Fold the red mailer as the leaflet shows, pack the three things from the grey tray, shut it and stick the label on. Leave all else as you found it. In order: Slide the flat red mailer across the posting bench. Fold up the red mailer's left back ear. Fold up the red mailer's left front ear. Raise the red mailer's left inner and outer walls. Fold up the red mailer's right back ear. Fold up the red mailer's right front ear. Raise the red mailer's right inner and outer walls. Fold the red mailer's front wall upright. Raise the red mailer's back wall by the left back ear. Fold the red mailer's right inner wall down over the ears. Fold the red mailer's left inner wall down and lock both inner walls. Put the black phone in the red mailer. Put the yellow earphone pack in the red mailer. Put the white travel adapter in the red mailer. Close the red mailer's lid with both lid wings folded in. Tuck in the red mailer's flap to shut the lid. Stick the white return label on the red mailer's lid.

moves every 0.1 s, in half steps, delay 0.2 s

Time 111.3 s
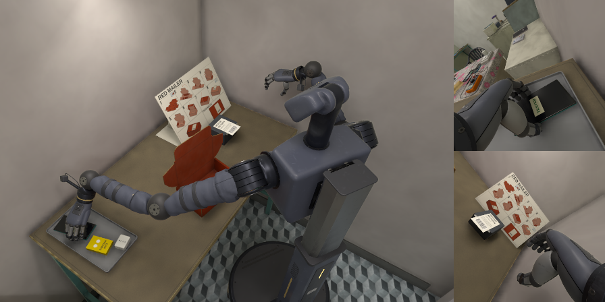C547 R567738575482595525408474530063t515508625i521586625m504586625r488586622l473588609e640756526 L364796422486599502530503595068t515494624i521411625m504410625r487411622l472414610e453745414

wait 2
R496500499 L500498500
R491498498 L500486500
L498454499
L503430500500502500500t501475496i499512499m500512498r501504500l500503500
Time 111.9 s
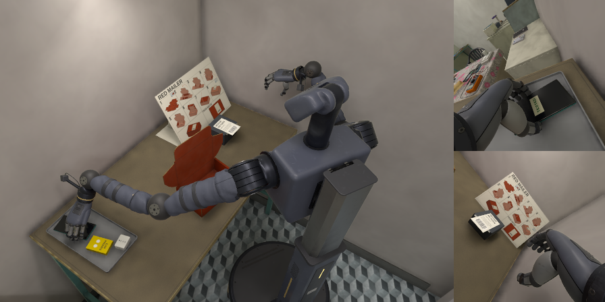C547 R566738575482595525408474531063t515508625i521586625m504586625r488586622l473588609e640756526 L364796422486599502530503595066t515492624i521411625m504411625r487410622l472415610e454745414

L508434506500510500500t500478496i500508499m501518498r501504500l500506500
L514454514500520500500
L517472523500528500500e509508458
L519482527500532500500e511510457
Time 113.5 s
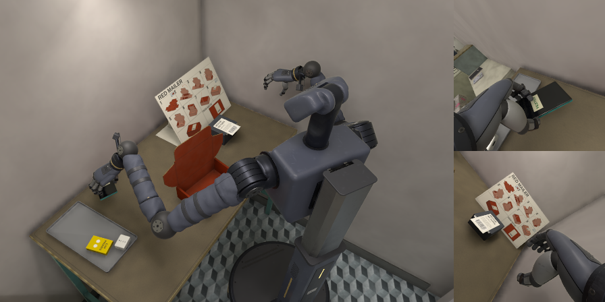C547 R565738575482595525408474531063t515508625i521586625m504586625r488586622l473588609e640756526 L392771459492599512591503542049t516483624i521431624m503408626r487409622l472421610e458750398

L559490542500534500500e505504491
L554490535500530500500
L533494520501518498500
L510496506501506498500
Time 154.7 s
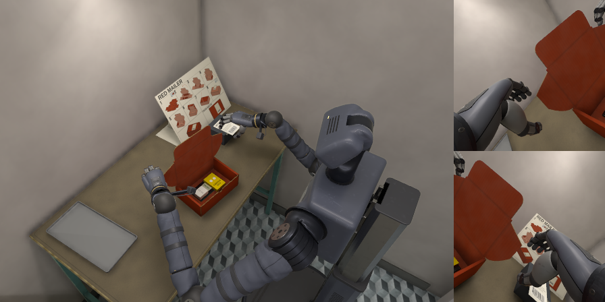C547 R512755520453587517418450529063t515508625i521586625m504586625r488586622l473588609e611778489 L445755447480587546535550421063t515492625i521414626m504414625r488415622l472412610e489753337

R446508521501510504500 L476510551503488501500
R453506517501510502500 L482508545503490503500
R479502501501508502500 L501502521503492501500
R509498482503506501500 L520498495501492502500
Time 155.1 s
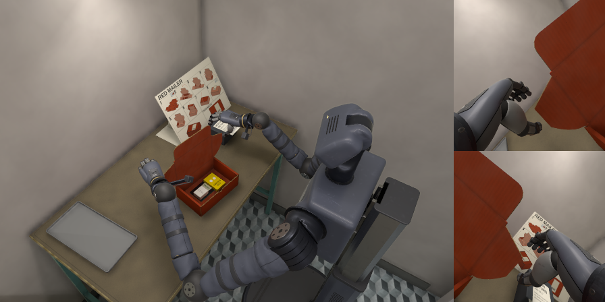C547 R498757526452585521422448535063t515508625i521586625m504586625r488586622l473588609e601777487 L439757460475585545542552425063t515492625i521414626m504414625r488415622l472412610e489756351

R524496466503506501500e516514479 L535494479501492502500
R527498456500506500500e523512488 L547498477500494500500
R524502447e526512484 L555504481
R521508440498498501500t501500500 L562508484499502498500t501499500
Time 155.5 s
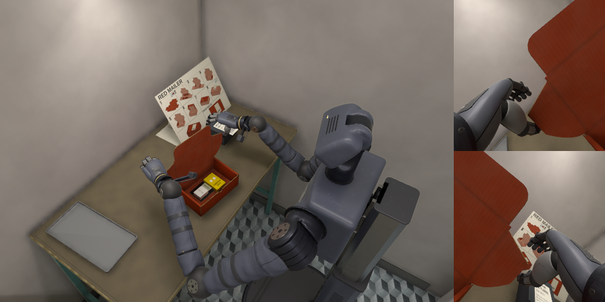C547 R498757523453585525425447538063t515508625i521586625m504586625r488586622l473588609e599778483 L442757461471585545546553429063t515492624i521414626m504414625r488415622l472412610e492760353

R515510440494490502500 L562508491502510495500t505499500
R505508447490486501500t510501501 L554508498505514490500t508498501
R497508461488486502500t511502501 L541510507504514488500t509498501
R494508470488488502500t510503500 L527510512502512489500t508498500
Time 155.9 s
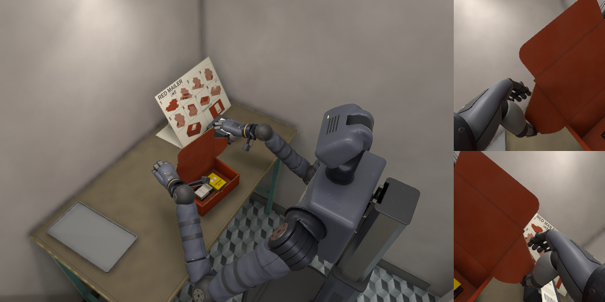C547 R503758511452585523424447538064t508507624i521586625m504586625r488586622l473588609e605781480 L454758457473585546545553428064t509493624i521414626m504414625r488415622l472412610e497764347

R497506484492492503500 L515504507502508493500t506498500
R498502494496498501500 L505500502
hold
R500498500
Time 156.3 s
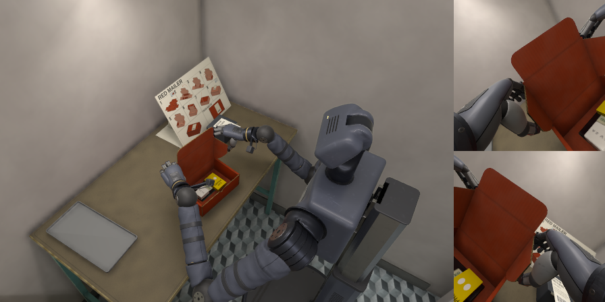C547 R502759505449585513422448535063t516508624i521586625m504586625r488586622l473588609e607782479 L460759458483585549542551425063t516492624i521414626m504414625r488415622l472412610e497763345

R499498498498498501500t502501500 L503500503501502497500
R496496495491486499500 L509496507500512489500
R492492490484474497500t501501501 L515492512498524482500t502499500
R491492486480468497500 L518492515499530479500
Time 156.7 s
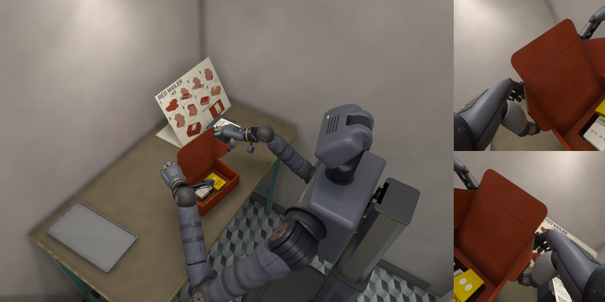C547 R502759504449585511422449535062t517509624i521586625m504586625r488586622l473588609e607781479 L461760459484585550542552425062t517492624i521414626m504414625r488415622l472412610e497763345

R490496482477468495500t501501501 L520494514499532479500t501499500
R492496484480468497500t501502500 L519496510499532479500t501498501i501501500
R491498482482468498500t501501500i500499501 L520498508497532480500
R493500481484466497500t500507500i500496501m500498500 L520500510498534484500i501501499
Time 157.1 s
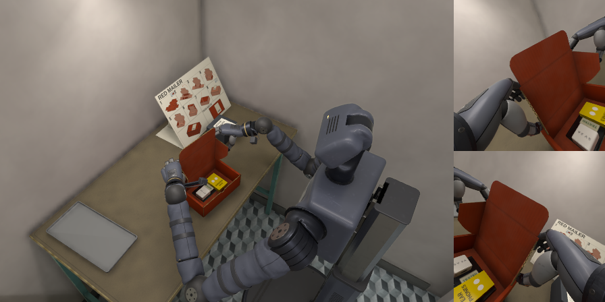C547 R500758501452587488414455524065t516506625i521586625m504586625r488586622l473588609e606777488 L465758461508586550532545417064t516493624i521414626m504414625r488415622l472412610e490756346

R495502479485464499500t501513500i500493500m500496500e479486518 L522502509500536487500t502498500i500500499
R496502478487464498500t502519499i500491499m500495499e477488512 L524502507500536487500t501493500i500502500m500502500r500505500l500505500
R498502475489464500500t502513499i500495499m500497499r500494500l500494500 L522502503502536489500t501492500
R505506473490464501500i500494500m500495500r500489500l500488500 L527508497505536490500t501499499i500499500m501500500r500498500l500498499
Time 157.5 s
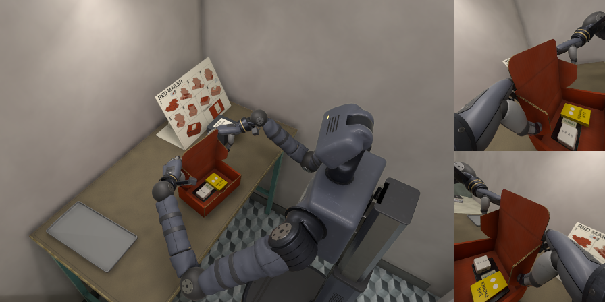C547 R499758496459584465409459505060t514509625i521582626m504584625r488586622l473588609e603773494 L470759463531585543515541410064t515493625i522415625m504414625r488415622l472412610e487753351

R513512472491464505500t500503499m500495500r500488500l500489500 L528512490508534493500m500499500
R524520472498468513500t499501500i501496500l500493499 L528520477513530502500l500497500
R533528473505474520500t498500500i501498500m500499500 L529528468518524509500t501498500l500499500
R536532477513482525500t498500500i501499500 L526532465522516515500t500497501
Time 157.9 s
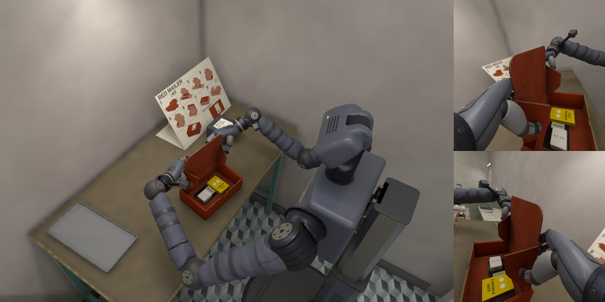C547 R501760490470581449411457483046t516517624i520577625m504578625r488576622l473577610e599771496 L476760462548580536493544410064t515494624i521415625m504415625r488415622l472413609e487754358

R534534482518488528500t499500500 L518532468527510522500t500496501i500501501
R531534485522494526500t500499500i500498500m500501500 L516530473523506524500
R527530486523498522500 L515526478515502524500
R523526486523502500500 L519522481495498523500t499496500i499502500
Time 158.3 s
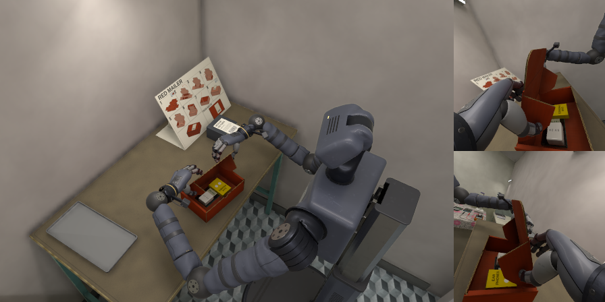C547 R508765485463579451424444467048t514515624i521578626m504577625r488573622l473574609e607776491 L481766455544579543475556421065t516494624i521413625m504415625r488414622l472412609e493760353

R521522482524508479500t501500500 L522518484478492521500
R519518481524510472500t501494500i500506499m500508500r500513500l500512501e509492514 L523514488471490519500i499503500
R514516480524510470500i500507499l500511501e496492514 L523512492468490518500i500502500
R509514482521510469500i501507499r500511500 L520512497468490518500
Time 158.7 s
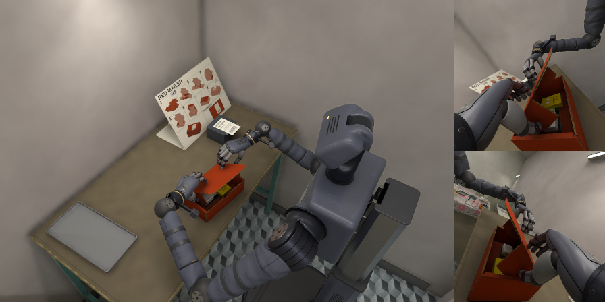C547 R513771482461586466425449458050t514514624i521580626m504578625r488573622l473574609e615777490 L485771451529586542467550420063t514492624i521414626m504415625r488414622l472412609e495761345

R505512485521512469500i501504500l500504499 L518514498467490516500
R504512486522512471500 L517514500467488516500t502496500
R502512487522510471500 L518514502466488518500i501502500
R500512487521510469500i500499500l500501500 L516514503466490518500t503495500
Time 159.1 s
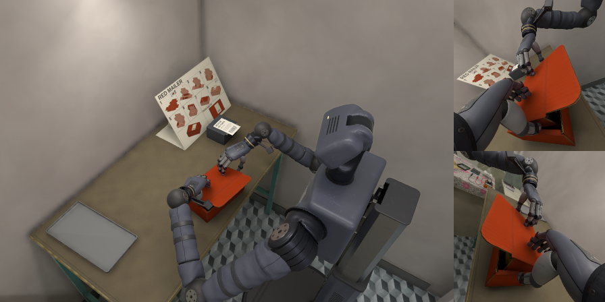C547 R516775479481597484412476459063t515509624i521588625m504585625r488586622l473586610e612775493 L488774448514597522469525408063t513493624i520414625m504415625r488414622l472412609e491756344

R499512490520510472500i500498500 L512514504467490516500
R498508494513506483500 L506508504480492509500t503494500
Ri500498500 Lt501500500i500502500
Ri500498501m499500501 L499504498498500501500t499502500
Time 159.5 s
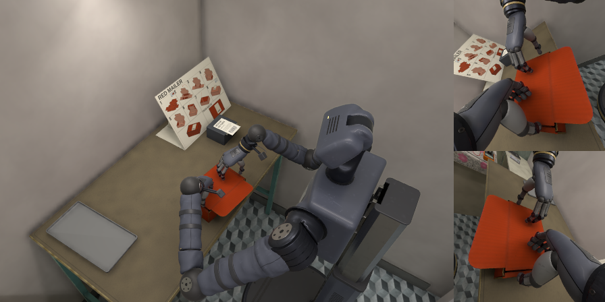C547 R517777477500600499407499464064t515508624i521588625m504586625r488586622l473588609e603772496 L491777448501600501474501403062t514492624i521414625m504415625r488414622l472412609e487753351

Lt499503500
R501504496499502498500t500496500i500501501m499504501r500504500l500503499 L496502499500502500500i500501500
R506504468499516498500t500487500i500512500m500515500r500512500l500510497 L480488505506510498500
R508502440499530496500t500480499i500519499m500526499r500516500l500515494 L463474515513518495500
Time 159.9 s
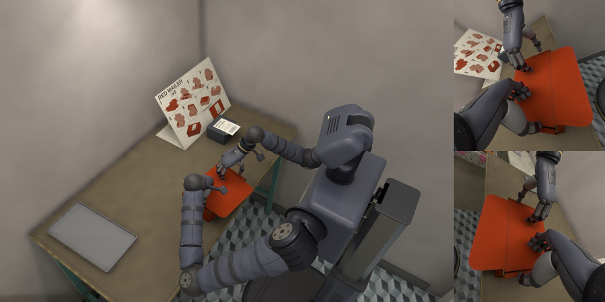C547 R517777477504600502406505466064t515508624i521587626m504585625r488586622l473588609e601772496 L491777448498600496477496403061t515491624i521415625m504415625r488414622l472412609e486752352

R502502434499536496500i500519497m501526498l499512494 L453474540515524495500i500499500
R491504444499538498500i500509498m501520498r500509499 L451484570513528493500
R484502455501538502500i500501500m501510498 L457498594511530494500
R480502462499536504500m501503499e472504474 L468508602511528496500i500499500
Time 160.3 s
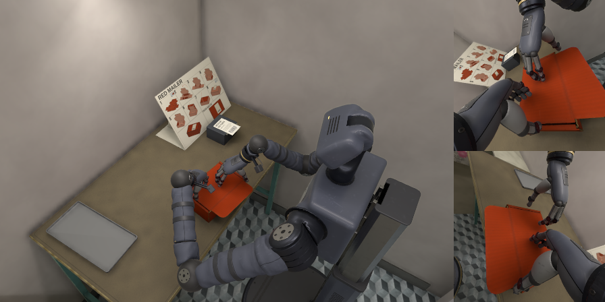C547 R518777467506600501401506485096t515489623i521605624m503608625r488602622l472602603e599775490 L485773453501600503465504406061t515491624i521416625m504415625r488414622l472412609e485750356

R482502468499536504500m501499500e475498490 L481520585509526497500
R487502475500536506500m500496501e483494500 L490534561509524495500
R495504485503528514500m500492501e507500502 L501548532511520494500
R504508494505518521500m500491501e535512496 L512556509509514495500
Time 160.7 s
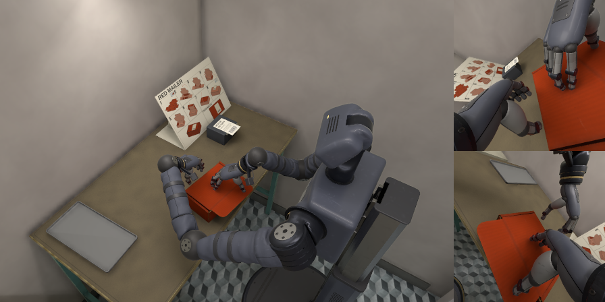C547 R513777457503600500402503517096t515487623i521606624m505617623r488607621l472604602e593777484 L477776475508599510444513418062t515491624i521415625m504415625r488414622l472412609e485746378

R511516496506508530500m500494501e566524487 L515546495508506497500
R513524495510502535500t502501501m500497501e586522491 L514526491506502498500
R513528495511500536500 L508512493
R513532495511498538500t502503501
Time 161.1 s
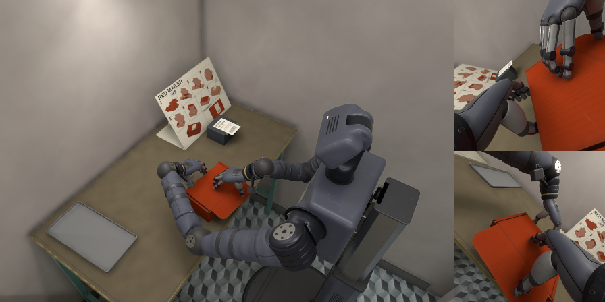C547 R513779456485599504406484529096t514486622i521606624m504607625r488607621l472604602e600779483 L480786477513598516438520425062t515491624i521415625m504415625r488414622l472412609e489749383

R512538498511498538500t503503501
R513538500511500536500m499497501
R515530499513500536500t501503501
R513520500512500534500i500498501m499495501
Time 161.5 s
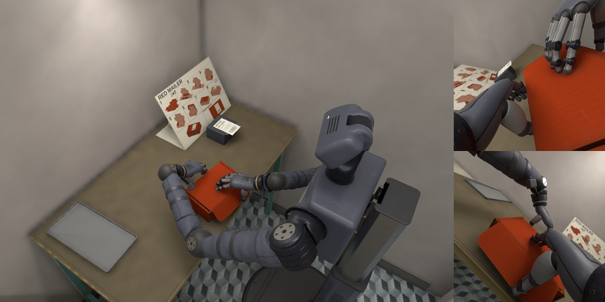C547 R515784456458590512414456526096t516487623i521607624m504609625r488607621l472604602e619781482 L480787476513598516438521425062t515491624i521415625m504415625r488414622l472412609e490751382

R497498510509498525500t498505501e534494499
R480476522505498513500m500496501e493494517
R468454528501500504500t497506501m500499500e463496526
R466440529501502496500t496507502m501501500e443496531 Lt500501500i502499500
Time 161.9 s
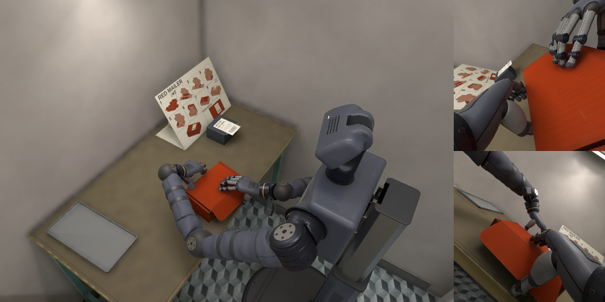C547 R516785456440578518425438522096t518485622i521605624m503605626r488607621l472604602e633780480 L480787476513598516438521424062t515491624i520415625m504415625r488414622l472412609e490751382

R469436526498500488500t496507502
R471442521495500480500m500502500
R466464525495500480500t497507502 Li502499500
R462486530496498482500 Li503499500
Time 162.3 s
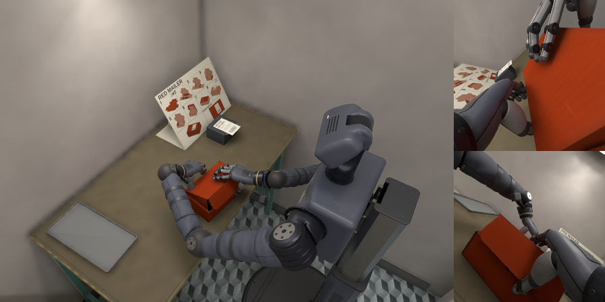C547 R509773461445582517422442524096t516488623i521605624m504605626r488607621l472604602e622779486 L480787476513598516438521424062t515492624i520415625m504415625r488414622l472412609e490750382

R472496523t499506501
hold
R499498503500500500500
R501498502t499501500
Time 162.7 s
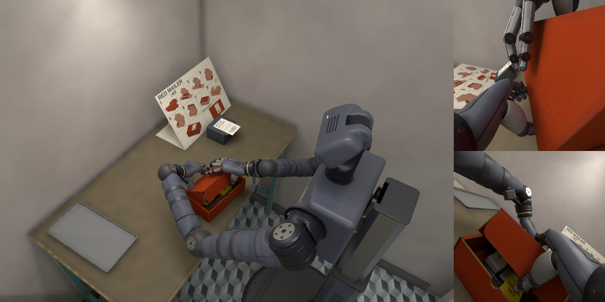C547 R503770466453587514416451525096t514492624i521605624m504606626r488607621l472604602e609777489 L480787477513598516438521424062t515492624i521415625m504415625r488414622l472412609e490751382

Li501499500
Rt499500500
Rt500501500
Li501499500
Rt500504502i500498501m500498500r500498500l500499501
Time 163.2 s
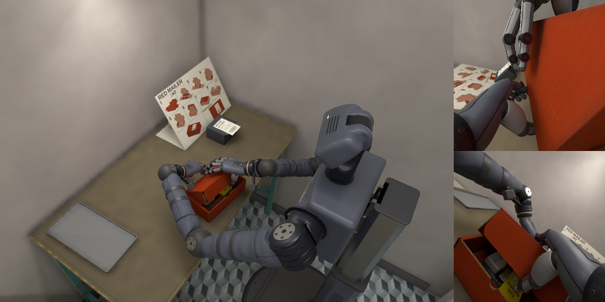C547 R503770466453587514416451525096t515491623i521605624m504606626r488607621l472604602e609777489 L480787476513598516438521424062t515492624i522415625m504415625r488414622l472412609e490751382

R501502497499494496500t499504502i500490501m500490500r500489500l501493504
R502508495499486490500t499504501i500488501m500488500r500487500l501492505 Li500499500
R501510496497482486500t500501501i500489500m500489500r500488500
R498510494497482484500t500501500i500498500m500499500r500496500l500495502
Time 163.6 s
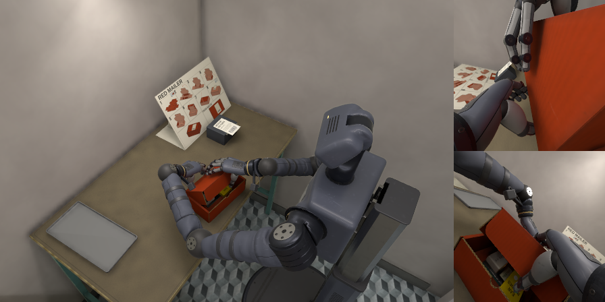C547 R504770465454588513415452524096t515491624i521601626m504603626r488603621l472602603e609777490 L480787476513598516438521424062t515492624i522415625m504415625r488414622l472412609e490751382

R498510494497482480500t499508502i500500501
R497514492495484474500t498510502
R501514491496490472500t497508502
R505514490498494471500t496504501i502492502e457484511
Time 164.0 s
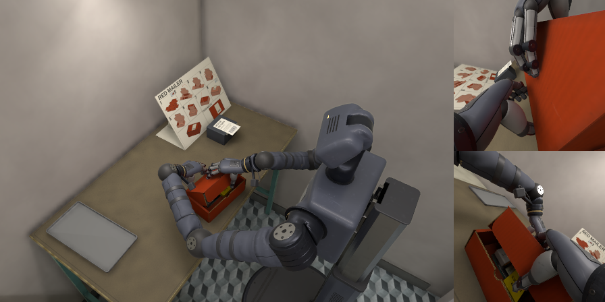C547 R504773464466594505407466512090t517493625i519600625m504596626r488592621l473591608e606773496 L480787476513598516438521424062t515492624i521415625m504415625r488414622l472412609e490751382

R508514487498502469500e456488501
R511516483496508470500t496504501
R513518483496510470500t499507501i502494501
R511518483494512470500t499508502i502493501 Li501499500
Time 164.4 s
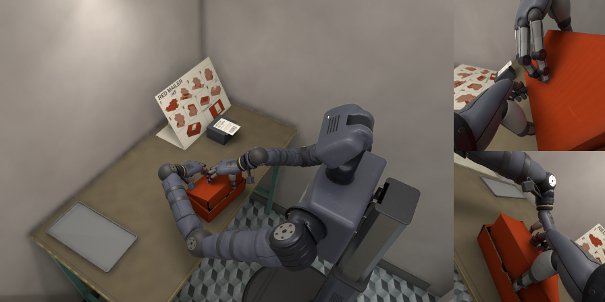C547 R506774462482598502402482512091t516494625i519600625m503598625r488593621l473590609e597770497 L480787476513598516438521424062t515492624i521415625m504415625r488414622l472412609e490751382

R506514487495510474500t500506501i501494501
R502512493496506478500t500504500i500496500m501496500
R501510496497502486500t500504500i500497500
Rt500505500i500497500m501495500
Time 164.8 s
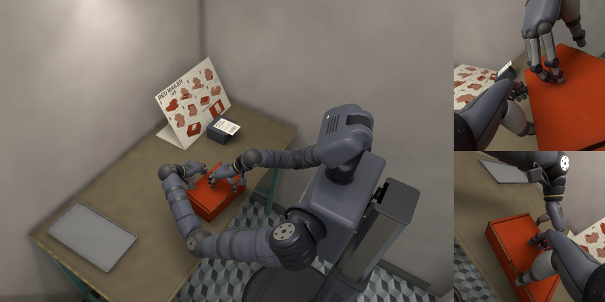C547 R508778459504600499402504521080t515501626i521593626m503600625r488593621l473590609e589770493 L480787476513598516438521425063t515492624i521414625m504415625r488414622l472412609e490750382

Rt500506500i500496500m501493501r500498500l499502499
R502508499499500496500t500507500i500495500
Rt500507500i500494500m500493501r500498500l499501500
Rt500507499i500494500m500492501r500497500l499501500 Li501500500
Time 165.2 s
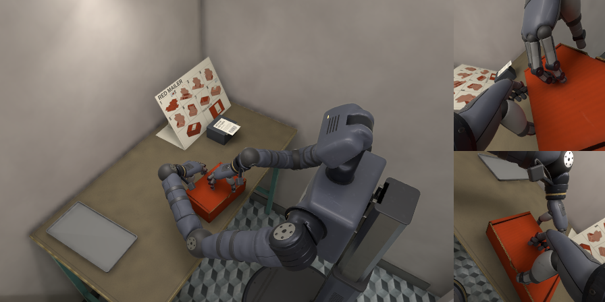C547 R508778459506600499403506522071t515508626i521590626m504598624r488592621l473590609e587769492 L480787476513598516438521425063t515492624i521414625m504415625r488414622l472412609e490750382

R500500500500500500500t500507499i500494500m500490501
Rt500508499i500494500m500489501
Rt501512497i500492499m500489499
Rt501512497m500492499
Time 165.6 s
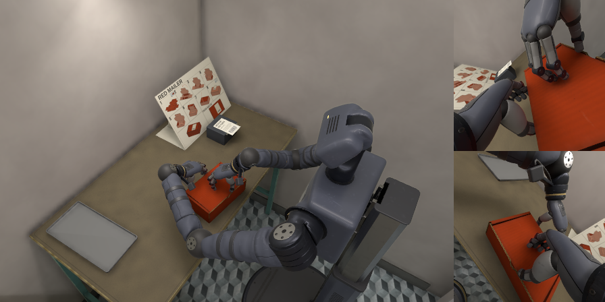C547 R508778459506600499403506522057t515516626i521583626m504593625r488589621l472590609e587769492 L480787476513598516438521425063t515492624i521414625m504415625r488414622l472412609e490750382

Rt501509497i500496499 Li500501500
Rt499482501i500509500m500503501r500498500l500498500
Rt499477502i500512501m500506501r499500500l501500500
Rl500501500
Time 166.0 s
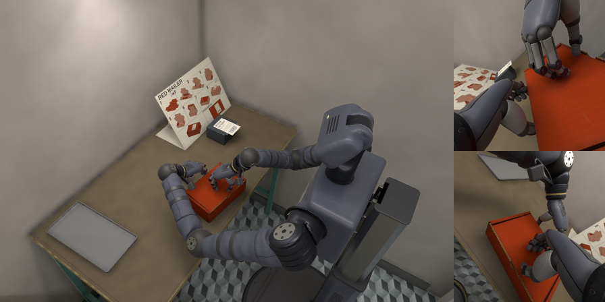C547 R508778459506600499403507522035t516529623i521576625m504581624r488588621l472590609e587769492 L480787476513598516438521425063t515492624i521414625m504415625r488414622l472412609e490750382

Ri500504500m500503500r500501500
hold
R500490500t500509500i500494500m500492500r500492500l500493500 L498486501t500492500i500508500m500507500r500507500l500508500
R502468499t500512500i500489500m500488500r500488500l500489500 L495460504t500488500i500512500m500512500r500512500l500512500
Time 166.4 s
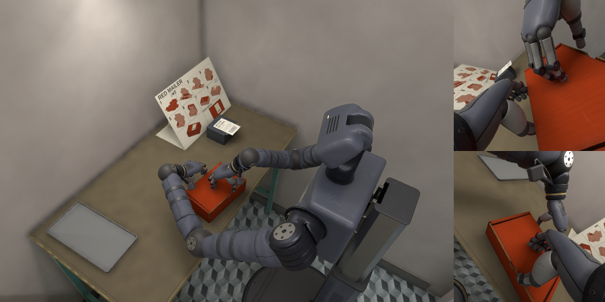C547 R508778459506600499403507522065t515507625i521587626m504587625r487588621l472590609e587769492 L480787476513598516438521425062t515492624i521415625m504415625r488414622l472412609e490750382

R500460513501500504500i500489500m500488500r500488500l500489500 L492438507t500488500i500512500m500512500r500512500l500511500
R500476542502500512500t500510500i500488500m500490500r500489500l500490500 L492432507t500490500i500510500m500511500r500511500l500509500
R502490571504500518500t500502500i500498500m500499500r500495500l500495500 L489438498t500492500i500505500m500505500r500505500l500504500
R505496585505500521500i500497500m500498500l500499500 L483450476496496501500t500498500i500504500m500504500r500504500l500504500
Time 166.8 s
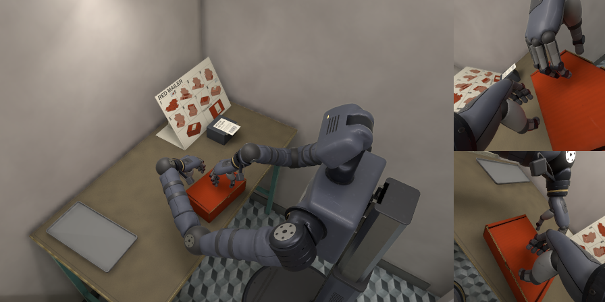C547 R508772461504600499403504522043t515518625i521576626m504575625r487576621l473578609e584767493 L479777477513598516438521425038t515480624i521427625m504427625r488426622l473425609e488747383

R504496590505500526500t500500499i500498500r500499500l500498500 L476458456495494504500i500501500m501500500
R502496589505500526500t500506499i500494499m500497500l500498500 L469458441496492506500t500497499i500503499m500502499
R502494589506500523500t500501500i500498500m500499500 L465454438498490505500t500498500i500501500m500501500
R502496590506500523500t500505499i500497499m500498499r500499500 L465454438495488504500t500497500i500502500
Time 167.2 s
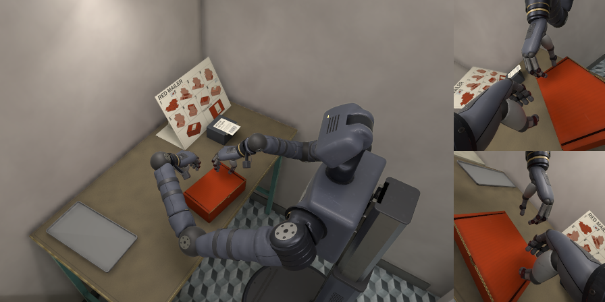C547 R508771480487599503403486522037t515520624i521571626m504572625r487572621l473574609e599767502 L474766471510598514440518422030t515476624i521432625m504431625r488431622l473429609e484743379

R503498592505502526500t500501500i500501500m500499500 L469458443495486504500t500494499i500503500m500501500
R503498592505502526500t500503500i500499500m500499500 L475460447493486505500t500500501i500499500m500500501
R503496586506500523500t500506499i500497500m500498500 L483470459495490504500t500502500m500499500
R503496580505500521500t500499500i500501500m501500500 L491484480m500499500
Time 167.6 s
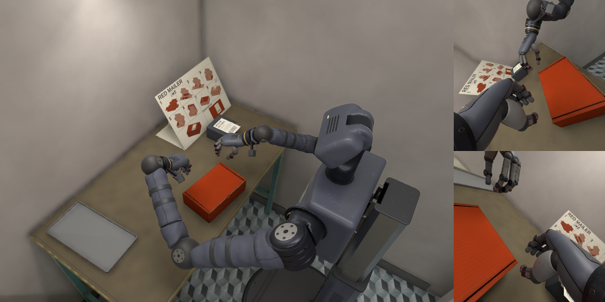C547 R507770501469595507408468521030t515524624i521569625m504570625r487570621l473573609e615764508 L467757457505599512447513416022t515471624i521435625m504433625r488431622l473430609e480740368

R500498561504500518500m500501500 L496498495498498501500
R500500530m500501500 L501502502
Le497494497
hold
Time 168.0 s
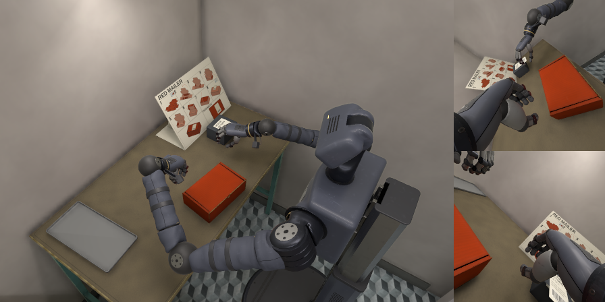C547 R507769516456589510413455520030t515525624i521569625m504570625r487570621l473573609e626760511 L465754453503599510450510414027t515474624i521432625m504432625r488431622l473430609e479739364

hold
L500500500
hold
hold
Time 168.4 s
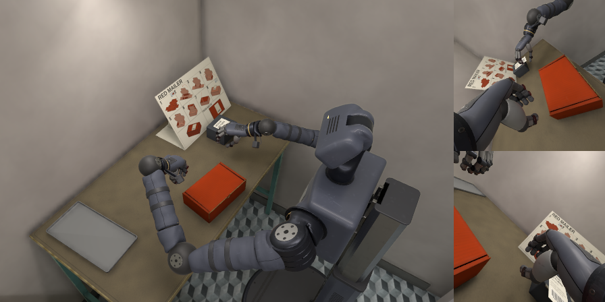C547 R507769516456589510413454520031t515524624i521570625m504570625r487570621l473573609e626760511 L465754453503599510450510414027t515474624i521432625m504432625r488431622l473430609e478738363

hold
R499500498 B499500499
B493500490
R500500500 B482500474
R506498500 L506496500 B470501456
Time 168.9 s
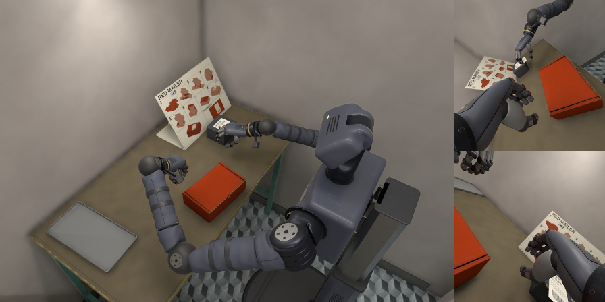C547 R507769516456589510413454520032t515524624i521570625m504570625r487570621l473573609e627760510 L465754453503599510450510414027t515474624i521432625m504432625r488431622l473430609e478738363

R513496499501502502500 B465502447
L511494500 B467502451
R500498500500500500500 B476501466
R489502501 B489500486
